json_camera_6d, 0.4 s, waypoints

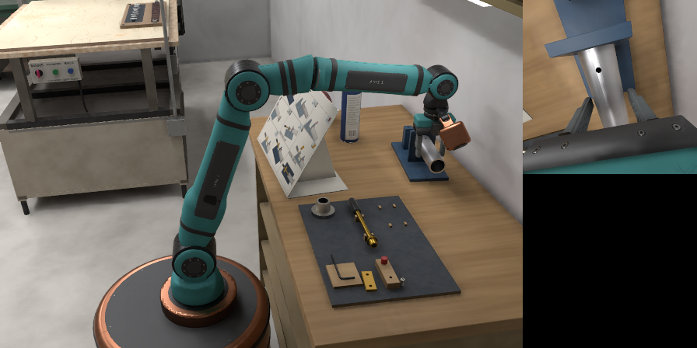R 514 -66 1660, 3 87 49, 100 -4 0, 62. Base. Camera 863, -3 -87 -49
{"arm": {"position": [0.514, -0.066, 1.660], "rotation": [-0.015, -0.491, 0.871, 0.999, -0.036, -0.003], "gripper": 0.062}, "base": [0.000, 0.000, 0.000]}

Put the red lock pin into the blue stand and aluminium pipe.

{"arm": {"position": [0.502, -0.083, 1.591], "rotation": [-0.155, -0.481, 0.863, 0.987, -0.103, 0.120], "gripper": 0.062}, "base": [0.000, 0.000, 0.000]}
